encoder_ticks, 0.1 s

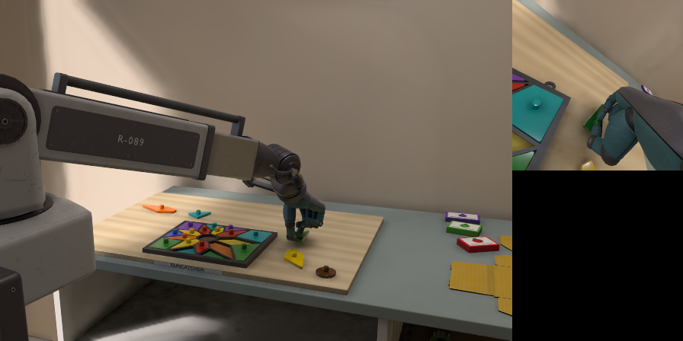R joints 16 74 100 13 -38 -21, 697 -149 26, 0 0 -100, 100 -6 0, 0, tips 17 36 104, 19 59 104, 7 33 77, -8 29 69, -17 31 61. Torso joints 685. Base. Camera -396 -684 489, 83 49 -24, 51 -86 0
2235,2890,100,2193,1612,1814,0,17,36,104,19,59,104,7,33,77,-8,29,69,-17,31,61,685,0,0,2048

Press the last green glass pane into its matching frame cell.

2235,2891,100,2193,1611,1815,0,17,36,103,19,55,103,7,33,76,-8,29,68,-16,31,62,685,0,0,2048
